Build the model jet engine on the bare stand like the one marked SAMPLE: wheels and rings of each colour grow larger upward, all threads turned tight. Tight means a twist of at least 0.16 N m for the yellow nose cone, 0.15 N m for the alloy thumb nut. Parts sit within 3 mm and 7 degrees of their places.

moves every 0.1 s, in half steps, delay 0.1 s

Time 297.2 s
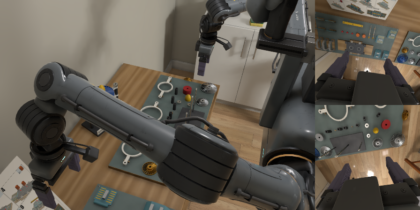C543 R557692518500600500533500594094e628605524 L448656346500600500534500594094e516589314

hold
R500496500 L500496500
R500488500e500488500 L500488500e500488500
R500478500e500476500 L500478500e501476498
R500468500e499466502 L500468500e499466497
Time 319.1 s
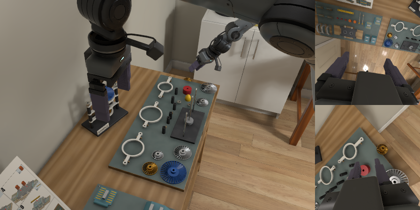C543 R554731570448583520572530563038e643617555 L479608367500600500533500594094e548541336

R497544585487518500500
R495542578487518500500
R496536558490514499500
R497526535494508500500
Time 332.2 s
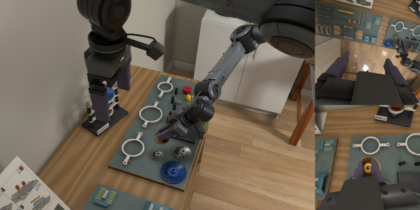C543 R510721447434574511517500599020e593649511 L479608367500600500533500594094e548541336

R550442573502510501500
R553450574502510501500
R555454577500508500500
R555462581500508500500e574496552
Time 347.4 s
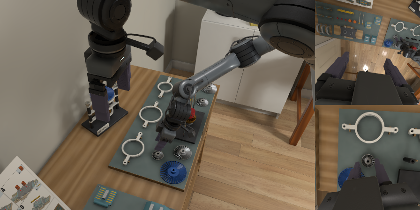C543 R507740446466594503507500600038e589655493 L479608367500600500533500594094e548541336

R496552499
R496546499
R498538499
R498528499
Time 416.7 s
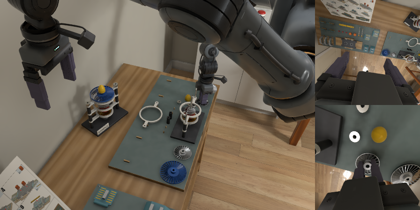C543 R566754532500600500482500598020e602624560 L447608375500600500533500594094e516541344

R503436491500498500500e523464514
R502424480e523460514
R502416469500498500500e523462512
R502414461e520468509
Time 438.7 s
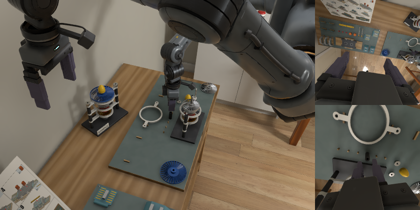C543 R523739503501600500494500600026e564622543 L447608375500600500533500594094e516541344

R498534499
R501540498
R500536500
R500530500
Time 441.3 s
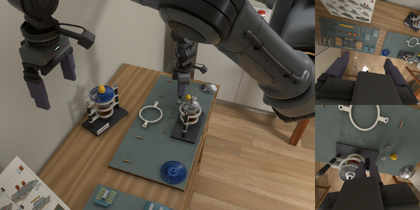C543 R535717507499600500491500600014e576609555 L447608375500600500533500594094e516541344

R567446520499498497500
R551464517
R532494511
R516508503
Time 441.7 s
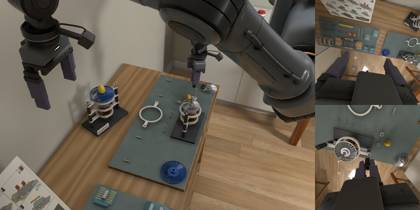C543 R548706511500600500490500600014e591603562 L447608375500600500533500594094e516541344

hold
hold
hold
R499504502
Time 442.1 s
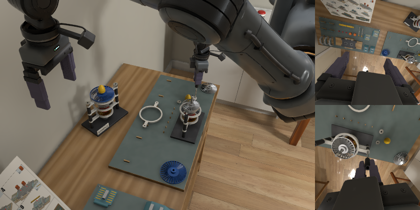C543 R551707512500600500490500600014e592603562 L447608375500600500533500594094e516541345

R501508503502500501500
R501510503
R500510500
R500510500
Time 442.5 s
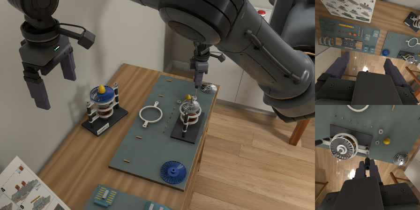C543 R551708512500600501490499600014e592604562 L447608375500600500533500594094e516541345

R500510500
R500510500
R500506500501500498500
hold
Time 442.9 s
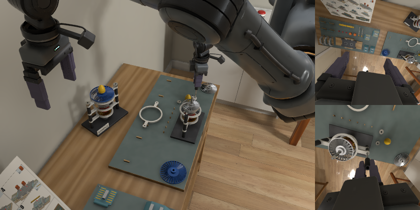C543 R551711512500600500490500599014e591605562 L447608375500600500533500594094e516541345

hold
R500516500
R500534500
R502546501
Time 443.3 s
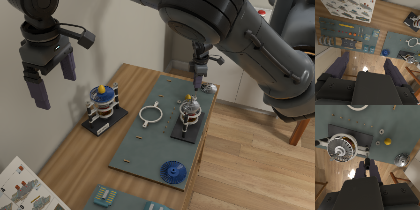C543 R551713512501600501490500600014e590606561 L447608375500600500533500594094e516541345

R500548500e485518493
R500538500
R500524500500498500512
R502512501
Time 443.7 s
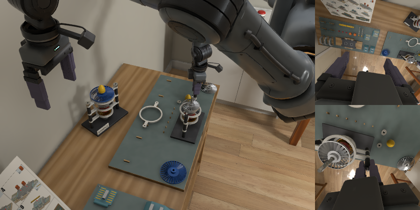C543 R551722512501600501490500599014e588610560 L447608375500600500533500594094e516541345

hold
hold
hold
hold
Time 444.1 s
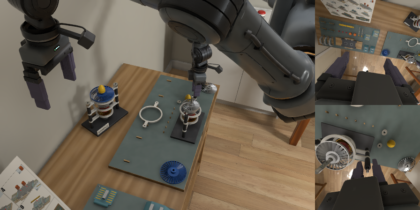C543 R551723512501600500489500599026e588611560 L447608375500600500533500594094e516541345

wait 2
R500478500
R497458501
R491456501503494499500
R482464498503486497500
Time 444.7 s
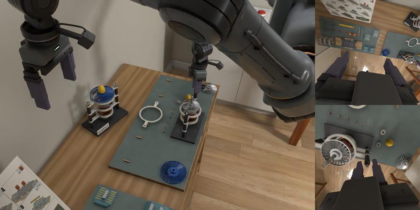C543 R551717512501600501489500599026e589609561 L447608375500600500533500594094e516541345

R466482501504478493500
R454502506507472492500
R447514508508468490500e429496466
R446518510508468490500
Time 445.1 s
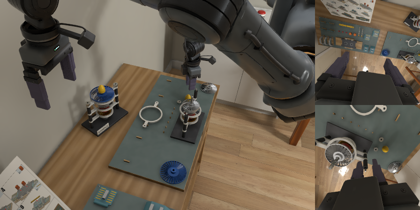C543 R543715513506600505470497595026e581606558 L447608375500600500533500594094e516541345

R446520512509466490500
R448524512509466490500
R446524512507468492500
R447526514507466492500
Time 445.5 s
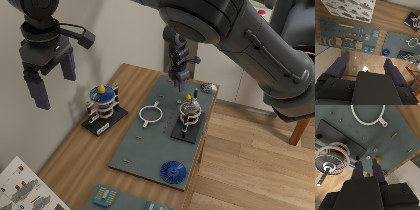C543 R531720516511598514446494584026e566607549 L447608375500600500533500594094e516541345

R449528515508466490500
R449528515509466490500
R449528515509466492500e454512447
R451532515507466492500
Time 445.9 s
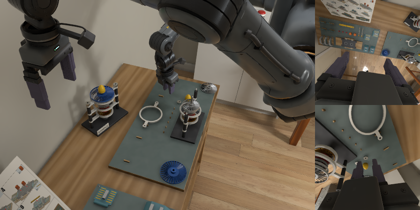C543 R520725519514597521428495569026e555611538 L447608375500600500533500594094e516541345

R451534515508468490500e466534444
R453536514509468492500e473542447
R462538513509468492500e482542452
R470538513507472492500e489544456
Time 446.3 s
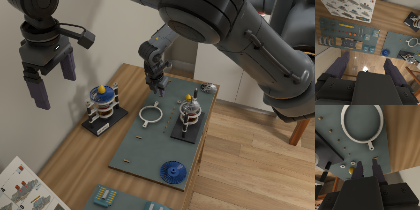C543 R508734522514594532411498545026e547617526 L447608375500600500533500594094e516541345

R482530509506480496500e497534472
R492518506503488499500e500520487
R497508503503494499500e502510494
hold
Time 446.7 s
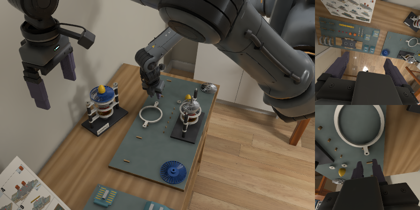C543 R505739524513592536406500533026e545625519 L447608375500600500533500594094e516541344

hold
R502500501
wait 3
R502502501
hold
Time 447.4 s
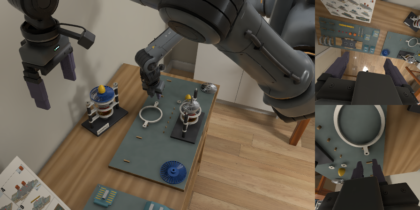C543 R505740524513592537405500533026e545625519 L447608375500600500533500594094e516541345

hold
hold
R500522500
R500544500
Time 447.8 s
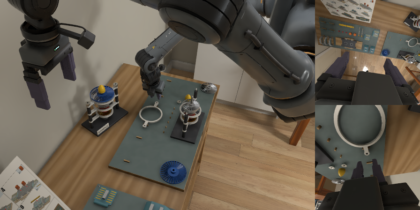C543 R505740524513592537405500533026e545625519 L447608375500600500533500594094e516541345

R501552498497502501500e510546476
R499546502e510544476
R501536503e505532478
R501526498
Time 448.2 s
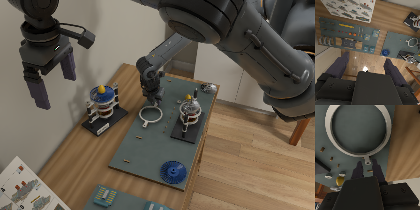C543 R505751525513592536406500534026e547634513 L447608375500600500533500594094e516541344

R500514500
hold
hold
hold
R499500502500500500474
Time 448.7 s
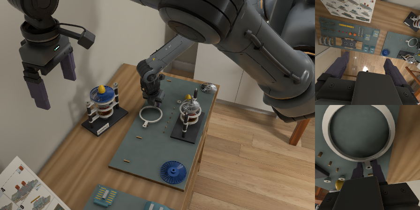C543 R505754524513592536406500533026e547637510 L447608375500600500533500594094e516541345

hold
hold
hold
hold
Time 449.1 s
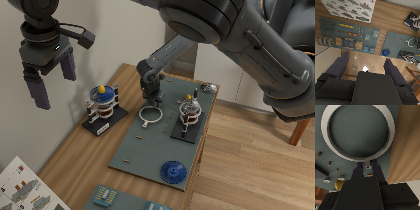C543 R505754525513592536406500533020e547637510 L447608375500600500533500594094e516541345

hold
hold
hold
R500490500
R500474500
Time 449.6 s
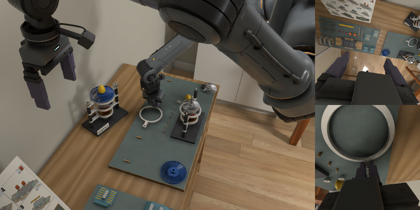C543 R505753524513592536406500533012e547637510 L447608375500600500533500594094e516541345

R504452499
R514432496
R523420493
R531412489
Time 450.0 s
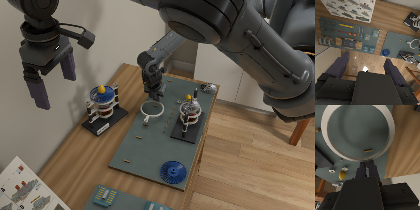C543 R508741524512592536406499533012e548629520 L447608375500600500533500594094e516541344

R536408487e510434552
R539410485e504418539
R545414483e499412527
R552416483e503416522
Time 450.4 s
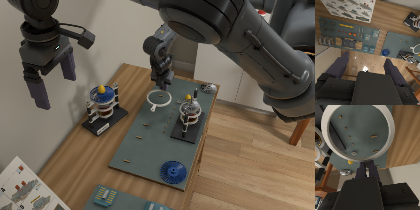C543 R516721521512593536406499533012e550614532 L447608375500600500533500594094e516541344

R559422480e506422519
R566430478501500498500e509424511
R580448476e510444509
R585470471e508464507
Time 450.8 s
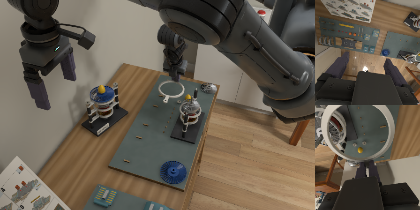C543 R529705516511592537405499533012e552596536 L447608375500600500533500595094e516541345

R585502471e497486495
R576534474e490514491
R556546478e489530490
R533542488
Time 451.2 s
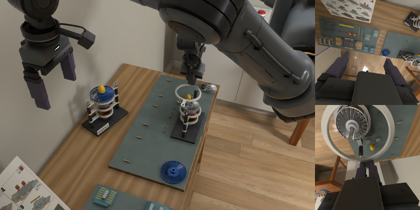C543 R547707510512592537406500533012e552593536 L447608375500600500533500594094e516541345

R515526494
R505510497
hold
hold
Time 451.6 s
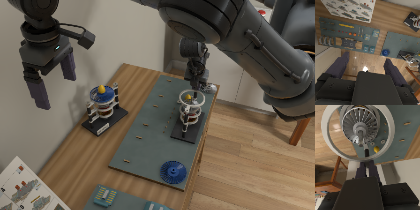C543 R550712509513592536406500533012e551597535 L447608375500600500533500594094e515541344

hold
hold
hold
R497500501
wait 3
R502502501
R503506499
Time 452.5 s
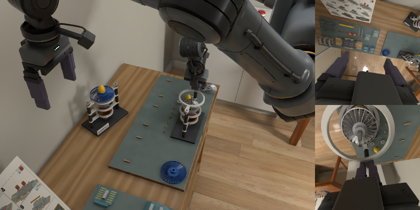C543 R550712509513592536406500533012e551597535 L447608375500600500533500594094e515541344

R503508499498500499500
R502510501
R501512503
R500512500
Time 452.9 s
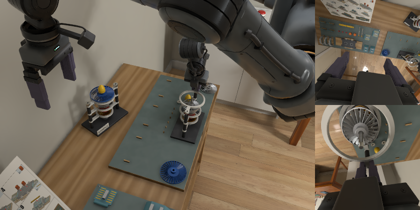C543 R550714509513592536406500533012e551599535 L447608375500600500533500594094e515541344

R500510500
R501510498
R500512500
R500508500
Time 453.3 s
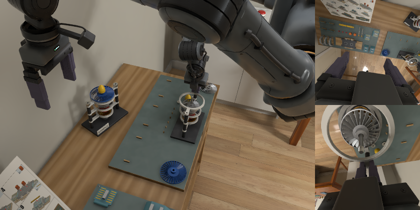C543 R550716509513592536406500533012e551601535 L447608375500600500533500594094e515541344

R500504500
hold
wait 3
R500502500500500500512
hold
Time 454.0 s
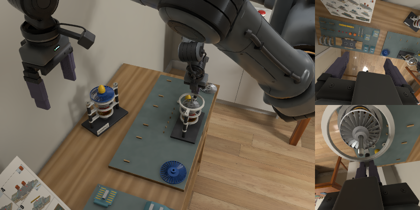C543 R550717509513593536406500533012e551602535 L447608375500600500533500594094e515541344

R500502500
hold
hold
hold
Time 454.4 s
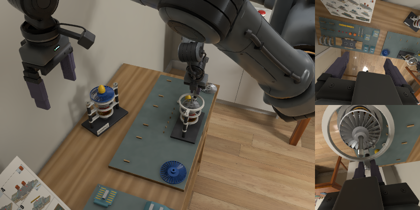C543 R550718509513592536406500533024e551602535 L447608375500600500533500594094e515541344

hold
hold
R499484496
R500470494499504502500
R506480508499512504500
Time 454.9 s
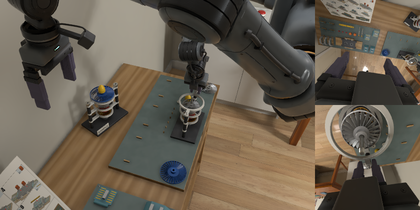C543 R550715508513593536406500533024e551601535 L447608375500600500533500594094e515541344

R515498526496518505500
R520508536496524507500
R522514543496526507514
R525518546496528507500e568516561
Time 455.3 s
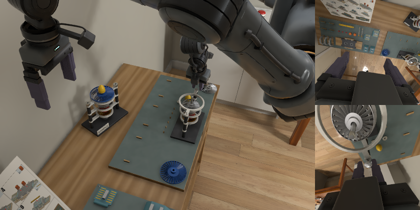C543 R554715514514594531412497548024e557599542 L447608375500600500533500594094e515541344

R527520551495532509500e591530568
R529520554492534510500e608532567
R528520556492534510500e612532556
R528520556495534509500e604526543
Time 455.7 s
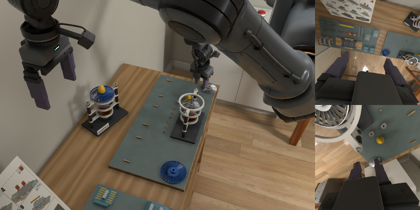C543 R560719525514596523427494568038e576604556 L447608375500600500533500594094e516541344

R527520557495534509500e595514531
R527520557494534511500e595508525
R528520556492534510500e590504519
R528520556492534510500
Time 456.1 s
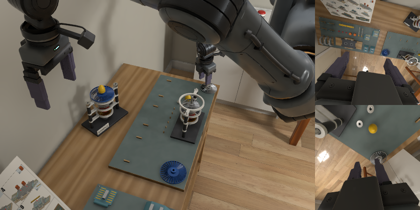C543 R566724538512598515448493585038e599608563 L447608375500600500533500594094e516541344

R526520555494534511500
R527522553495534509500
R526524555493534508500
R524526554492534510500
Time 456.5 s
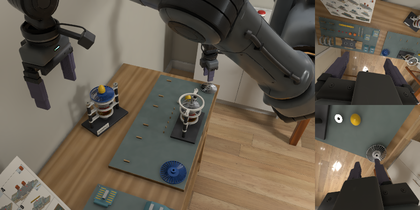C543 R572729550508599508473495596038e614608565 L447608375500600500533500594094e516541344

R525530551494534511500
R520536542495532509500
R515540532495528509500
R506532519496522507500
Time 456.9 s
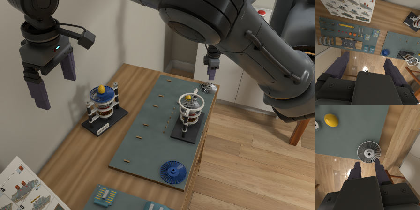C543 R577736561502600501499499600038e622609565 L447608375500600500533500594094e516541345

R504522508499514504500
R499510502499506502500
hold
R500500500
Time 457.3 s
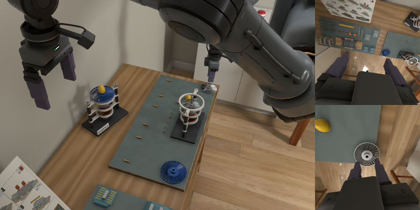C543 R578741562500600500508500600038e622610565 L447608375500600500533500594094e516541345

hold
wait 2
R501524498
R501546496
R501552496
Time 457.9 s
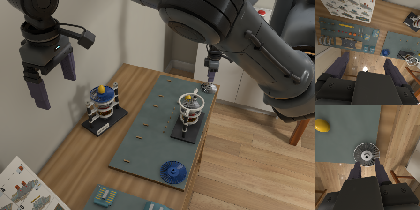C543 R578743563500600500508500600038e621611565 L447608375500600500533500594094e516541345

R501548498
R501538498
R500528500
R499514502
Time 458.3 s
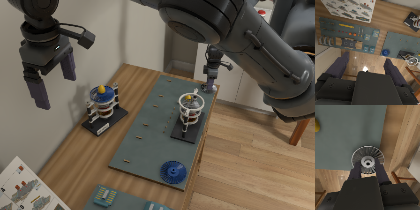C543 R578753562500600500508500600038e614618563 L447608375500600500533500594094e516541345

R500504500
hold
hold
R500500500500500500462
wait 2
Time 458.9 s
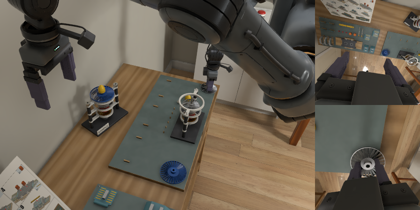C543 R578755562500600500508500600038e613619563 L447608375500600500533500594094e516541345

hold
hold
hold
R500488500
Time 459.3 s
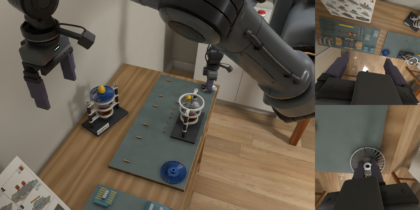C543 R578755562500600500508500600021e613619563 L447608375500600500533500594094e516541345

R500470500
R495450490
R488434473
R478424457
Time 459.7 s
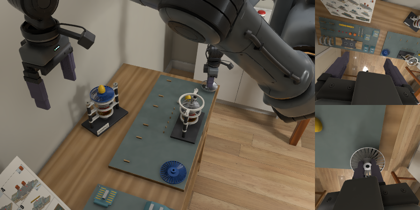C543 R578749561500600500508500600021e617615564 L447608375500600500533500594094e516541345

R474420445500498500500
R470420437
R469424433
R466428430
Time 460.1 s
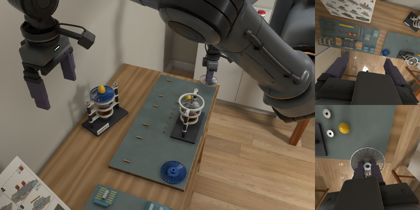C543 R572731549499600500507500600021e623609565 L447608375500600500533500594094e516541345

R464434425
R462438422498498499500
R461442420e443494500
R461448415
